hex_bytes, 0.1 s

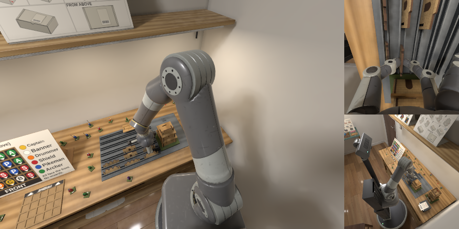R -156 768 359, 0 100 0, -39 0 92, 2, tips 0 -14 176, 30 125 157, 0 12 178, -30 124 157. Base. Camera 1646, 0 77 64, 100 0 0

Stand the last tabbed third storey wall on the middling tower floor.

801800799800800800FFF8008447E88007DA8268007A17DD8007BC82E800800800
